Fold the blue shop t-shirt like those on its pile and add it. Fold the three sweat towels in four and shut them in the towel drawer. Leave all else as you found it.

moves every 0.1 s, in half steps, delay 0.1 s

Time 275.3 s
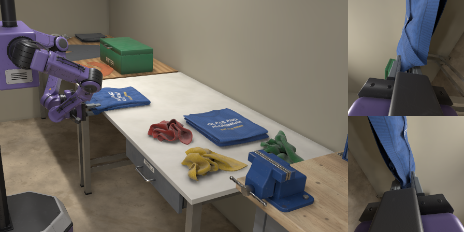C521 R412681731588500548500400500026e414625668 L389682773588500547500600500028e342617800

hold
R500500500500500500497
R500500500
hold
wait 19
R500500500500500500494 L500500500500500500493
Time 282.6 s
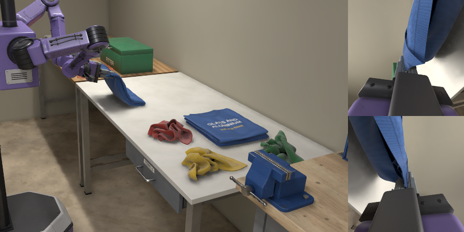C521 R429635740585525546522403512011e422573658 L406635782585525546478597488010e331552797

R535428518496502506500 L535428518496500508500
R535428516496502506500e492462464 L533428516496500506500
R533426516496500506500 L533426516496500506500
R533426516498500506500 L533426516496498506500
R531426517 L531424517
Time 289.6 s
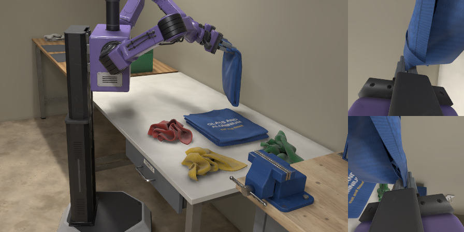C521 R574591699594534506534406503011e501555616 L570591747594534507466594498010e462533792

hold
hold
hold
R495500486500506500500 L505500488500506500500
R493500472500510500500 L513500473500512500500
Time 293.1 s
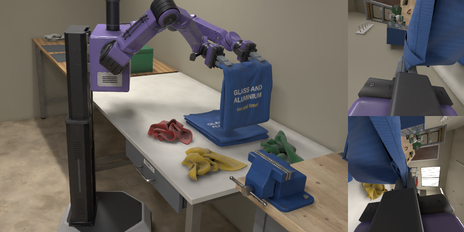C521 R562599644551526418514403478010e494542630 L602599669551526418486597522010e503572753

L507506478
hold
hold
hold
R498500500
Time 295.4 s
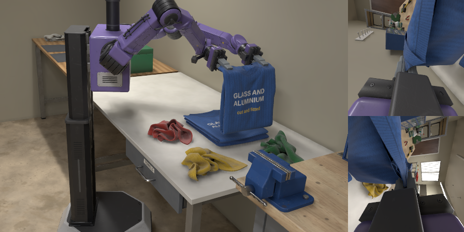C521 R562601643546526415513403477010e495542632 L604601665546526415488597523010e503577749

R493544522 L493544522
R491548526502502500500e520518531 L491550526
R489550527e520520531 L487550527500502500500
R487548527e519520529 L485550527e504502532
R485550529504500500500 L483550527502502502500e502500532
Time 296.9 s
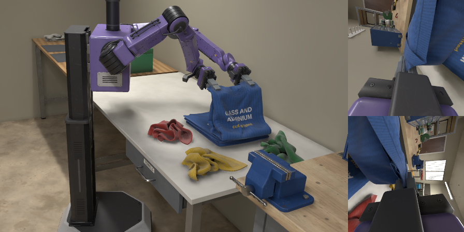C521 R553630661545531416515405472010e504554653 L595630683545531416486595527010e505580771

R482544535504500502500e510528532 L480544535
R480544537504500502500e508528532 L480544535504502502500
R480544537e508530532 L480544537504500502500
R480544537504500502500 L480544537504500502500
R480544537504500502500 L480544537504500502500e496518534
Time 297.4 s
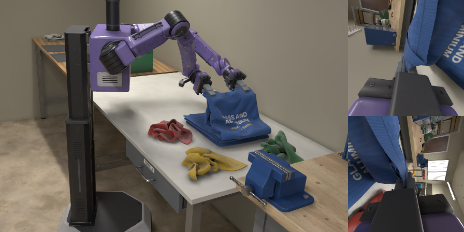C521 R549640668544534417516406470010e505560660 L591640691545533417484594530010e504583778

R480544537504500502500 L482544537504500502500e494520534
R482542535504500502500 L480544535504502502500
R480544535506500502500 L480544535504502504500
R480544535506500502500e509538518 L480544535504500504500
R480544537506500502500e513544513 L480544535506500504500
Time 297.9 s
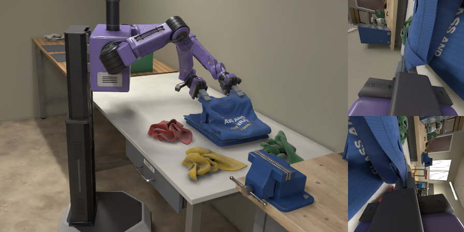C521 R545649676544537418517407468010e506567667 L587649698544536418483593532010e503586784

R480542537506500502500e514546507 L480544537
R482542537506498502500e512548509 L482544537506500502500
R482544537e510550510 L482544537504500502500
R482544537504500502500e507548514 L480542537506500502500
R480544537504500504500e503546518 L480544537
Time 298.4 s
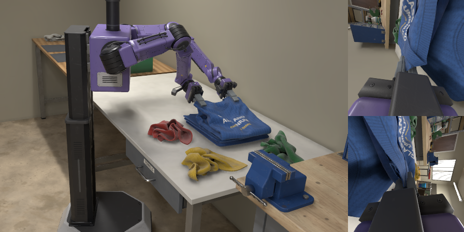C521 R541658683544540419519408464010e508577670 L583658706544540419481592535010e501589790

R480544537506500504500e503548516 L480544537506500504500
R480544537506498504500e504550508 L480546535
R482542535506500502500e501548512 L482542535506500504500
R485538529506500502500e499542514 L485538529
R487528521 L489528523504500502500
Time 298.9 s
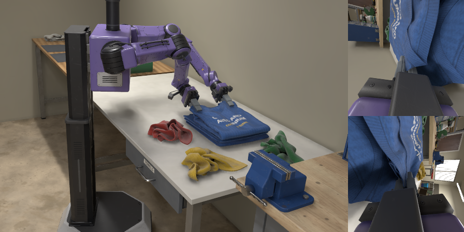C521 R537667691543544421520410461010e508587673 L579667713543543421479590538010e500592794

R493516512 L493518512
hold
R498504502502500502500
R500502500
hold
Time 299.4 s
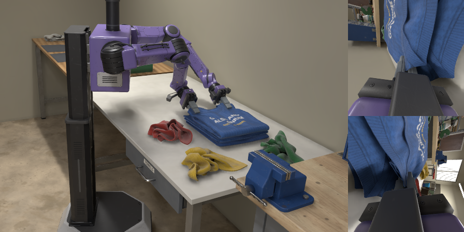C521 R536670693542545421521411460010e508589674 L578670715543544421479590539010e499593794

hold
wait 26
R498500504 L498500504
R496500506 L494500508502502502500
R492500510 L493500512
R491498514 L491498514504500502500
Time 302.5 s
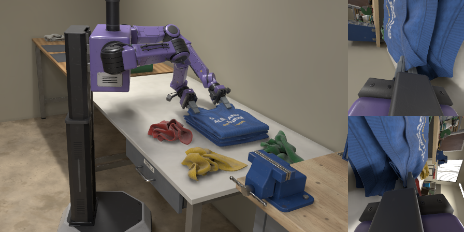C521 R535670694542546422521411460010e507589674 L577670716542545421479589540010e499592795

R491498516502500502500e498504504 L491498516
R491498516e500510502 L489498519
R491500516e502512496 L489498519
R491500514502498500500e502516500 L489500517502502502500
R493500512 L493498514e496484504
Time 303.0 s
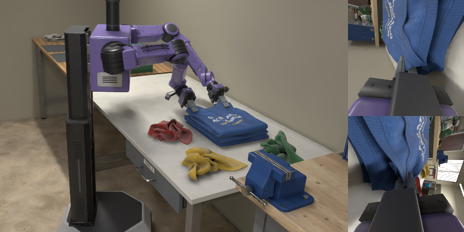C521 R533670697542546422522411459010e507591675 L575670720542546422478589541010e497591797

R494500510 L495500512e502486496
L496500506502500500500e500488498
R498500504 Le502492496
hold
hold
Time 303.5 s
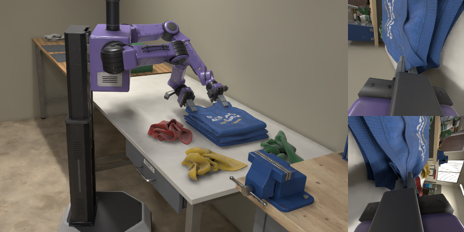C521 R533670698543547422522412459010e507591676 L574670721542547422478588542010e498588797

hold
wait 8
R500496498500502500513 L500494498500500500514
R498492500500502500519 L498490498498500500519
R493492512 L491498512
R485498529502500502500 L487498527
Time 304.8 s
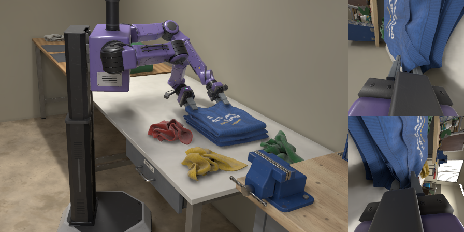C521 R532669698542546422522411459029e507590676 L574669721542547422478588541029e497588798

R478498543504500504500e487510523 L480498541504500502500
R474498547508500506500e493514512 L474496547508500504500
R474496547510500506500e498520506 L474494549512498505500
R476494543512500505500e500514502 L476492543512500507500
R480492539514500507500e502510500 L480492537512500507500
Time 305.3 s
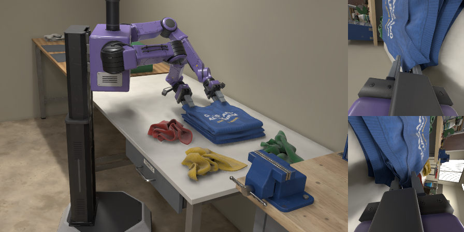C521 R528668707540551424524414455029e505593679 L570668729541551424476586545029e494582802

R482490533514500507500 L481490531514500507500
R485484529514500507500 L485486527514500507500
R487480525514500507500 L487480523514500509500
R489474521516500507500 L489472521514500509500e498432462
R489468519516500509500 L489466519516502509500
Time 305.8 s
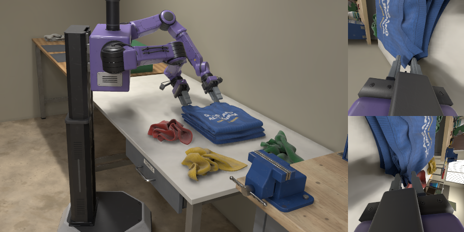C521 R524665713538560430529420447029e506591678 L566665736538560430471580553029e492571800

R491462516516500509500 L491462518516500509500
R491456516514500509500 L491456516516500509500
R493450514514500507500e511472473 L493452514516500507500
R493448512514500507500e511470471 L493448512514500507500
R496454506512500505500 L496454508512500507500e487440441
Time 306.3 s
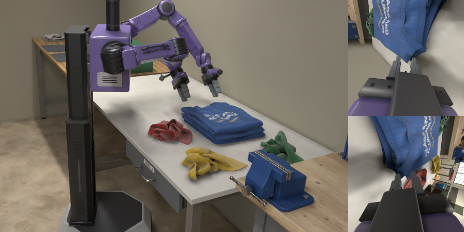C521 R523656717534570437533429438029e508585673 L564657739534570437467572561029e490556790

R498464504510500506500 L498462504510500506500e489452444
R498478502
L500490500
hold
hold
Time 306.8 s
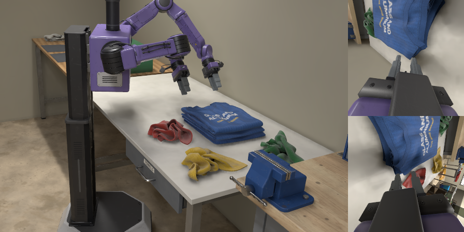C521 R522651718532575441536433434029e509582670 L564651740532574441465567565029e488550783

hold
R500500498
hold
B499500500
B491500500
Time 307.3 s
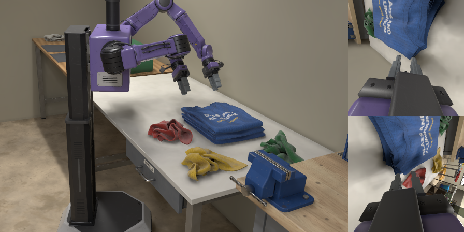C521 R522651718532574441535433435029e509582670 L564651740532574441465567565029e488550783

B476500500
L494496500 B460500500
B449500499
B445500499
B447500499
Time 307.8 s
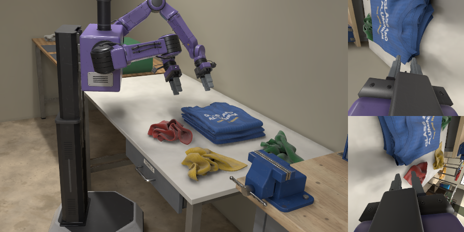C521 R505651716531574441536433435029e489582669 L547651739532574441465567565029e468550781

B457500500
B473500500
hold
hold
hold
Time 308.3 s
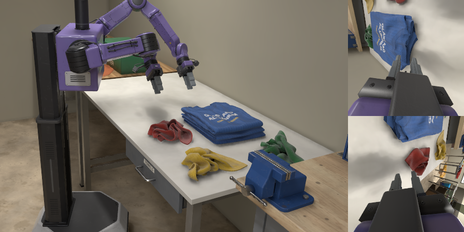C521 R489650715532574441535433435029e476582668 L531650737532574441465567565029e456550780

hold
hold
hold
B500500494
B500500480
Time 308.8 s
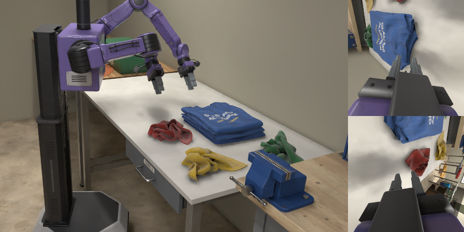C521 R489650715532574441535433435029e476582668 L531650738532574441465567565029e456550780

B500500462
R502500496 L502500494 B500500446
R500500494 B500500435
R500500494 B500500430
L500500496 B500500430
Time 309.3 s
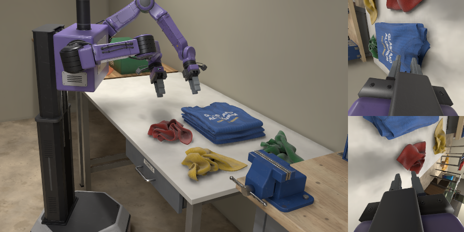C521 R492651698521574437524433430029e469582651 L537651713522574436476567570029e471550766

B500500435
B500500446
L498498502 B500500460
B500500478
R500498504 L500500506
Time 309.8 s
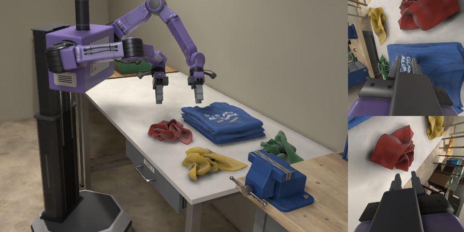C521 R490651677508575434510433426029e460582638 L537651683509574434490567574029e482550750

R500500506 L500500508
L500500506
hold
R500500498
hold
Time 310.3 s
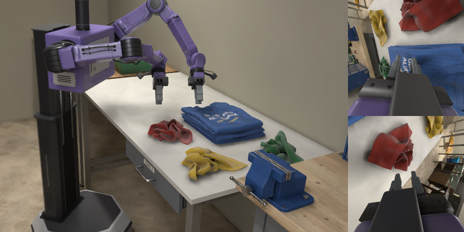C521 R490651678508574434510433426029e460582638 L537651684509574433490567574029e482550751

hold
hold
R506496492504494504500
R511494481508488508504
R519490469515482511500
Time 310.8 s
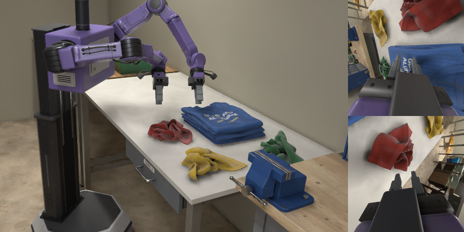C521 R490650677509575435511434426029e460583636 L537651684509574433490567574029e482550751

R522490461519476515500
R526490459523474517500e496516416
R528492457523472517504e492516418
R530492457523472517500
R530496457521470517500
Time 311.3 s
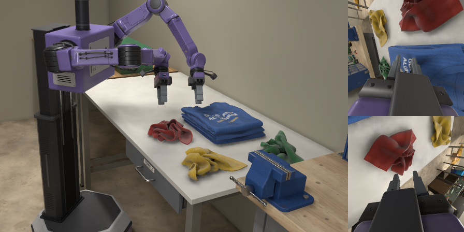C521 R495648669510585448531447421037e460587619 L537651684509574433490567574029e482550751

R530496457521470517500
R530500455521472517504
R530500455523472519500
R532502454523472519500
R532502454523470517500e476554451
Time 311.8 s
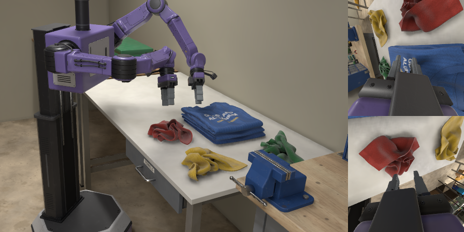C521 R502648660508593464553466423041e456596605 L537651684509574433490567574029e482550751

R532504454521470515500e476554459
R534506454519468511500e476552465
R536510454518468509500e479550473
R538514456518466507500e479550479
R540520456518466507500e481548485
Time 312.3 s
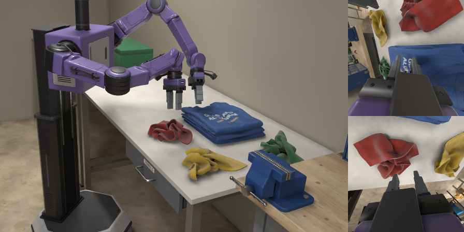C521 R509649651505598479572483433041e451606598 L537651684509574433490567574029e482550751

R542524456518464507500e484544491
R542528454518464507500e486544497
R542532454518464507500e488542503
R542534456516466507500
R536530462514472505500
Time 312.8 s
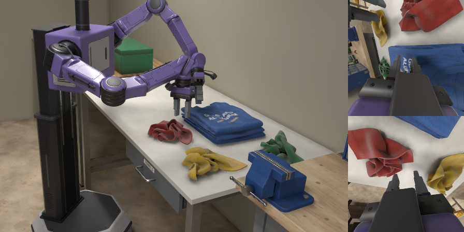C521 R518654641502600494588495452041e448615598 L537651684509574434490567574029e482550751

R529522473510478504500
R517512485506486502500
hold
hold
hold
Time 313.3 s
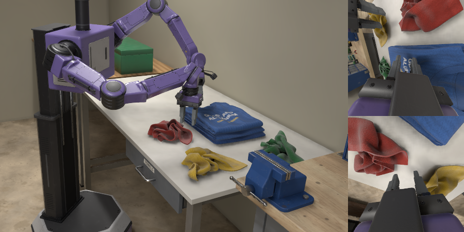C521 R522658637500600500593500464041e448617599 L537651684509574434490567574029e482550751

hold
hold
L502500494500494502500
L507498484498486504500
L511498469496474506500e502502494
L516498457494462508500e504504492
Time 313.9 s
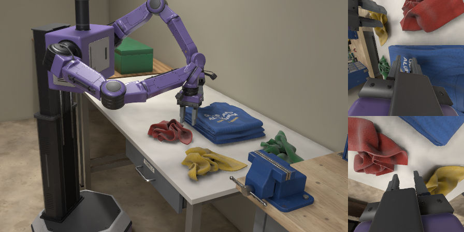C521 R522658637500600500593500463041e448617599 L538650681512574434485567572029e482550749

L517498447493448514500e504506490
L517498441491436518500e503506484
L513500439491424524500e503506480
L503504442489414531500
L491508448490406535500e503508476
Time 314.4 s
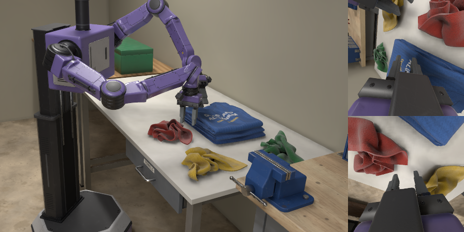C521 R522658637500600500593500463041e448617599 L541650670531573439446566552029e482551746

L476512457490400541500e503510474
L460516468494396542500e501508472
L439520481496394544500e503510472
L418524494502396546500e503510472
L398522505506398544500e501510472
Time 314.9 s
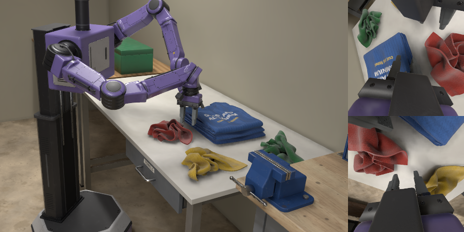C521 R522658637500600500593500463041e448617599 L532654663544583465411544493029e483553740

L385516514512404541500e501510472
L375510522518412537500e501510474
L373502526522422533500e501510474
L377494530525432527500e501510476
L385488532525444523500e501510480
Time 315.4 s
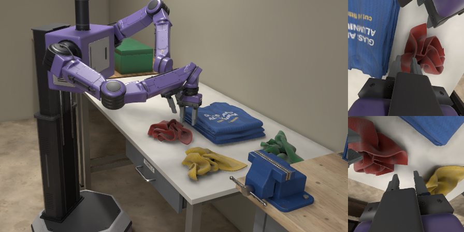C521 R522658637500600500593500463041e448617599 L507656667532595499423526442029e483555735

L399484531525454517500e499508482
L417482526523464513500e499506486
L435482521518474509500e499506488
L457486516514482507500e500504492
L474492509e502504496
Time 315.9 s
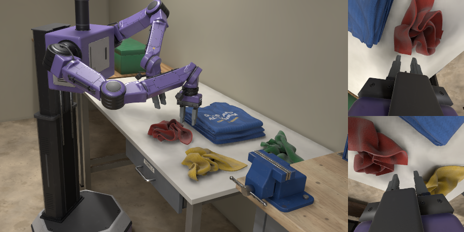C521 R522658637500600500593500463041e448617599 L490652672521596520437529428029e483556732

hold
hold
hold
R500508502502500504500 L502510502502500498503
R500516504504498508500 L502522502504500496506
R502526506507498514500 L502536504506500494500
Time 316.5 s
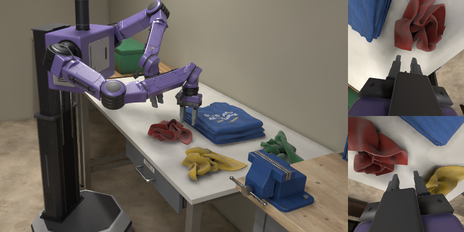C521 R522658637500600500593500463041e449617599 L489652672519596522438529427030e483556732

R502532508507496518500 L504546504508500492503
R502536510507496520500e518506541 L504550504510500492500
R500540510507496520500 L504552504510500492503
R498542510509496520500 L504552504510500492500e500532462
R496542508509496520500 L506552506510500492500
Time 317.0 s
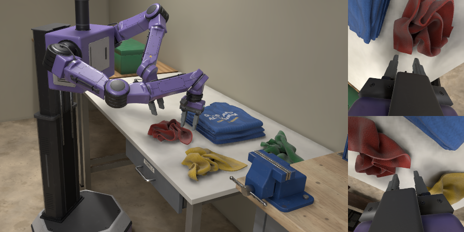C521 R523666639486599505593515466041e452618608 L490662673525593528440538430041e482561723

R496544506507496516500 L506552506508502494500
R496546506505498512500 L506550508506500494500
R494548506 L506550508
R494548504 L508550510
R494542502 L508542508e510528496
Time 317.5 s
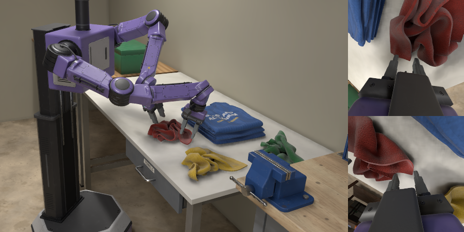C521 R522675640476597509592525469041e454619614 L491673675529590533442544431041e482567717

R494534502500500500500 L506532508
R496520500 L504518506
hold
R500502500
hold
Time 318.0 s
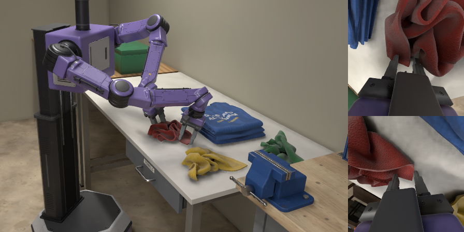C521 R521681640476597509592525469041e453620614 L492678676529590533442544431041e484570717

hold
hold
R498500502500500500494 L500500500500500500495
R496502502500500500490e496510500 L502500502500500500489
R494502502
R492502502500500500493 L504502504500500500494
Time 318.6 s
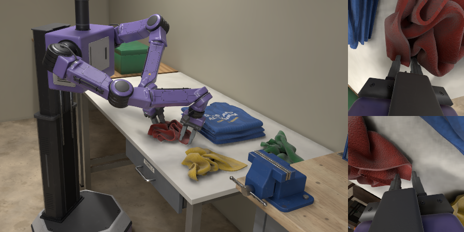C521 R521681640476597509592525469031e453621614 L492678676529590533442544431030e484570718

L504502504
R494500502500500500494 L504502504500502500494
R494500502 L502502504
R492500502500500502494 L502502504500500502493
R492500502 L502502504
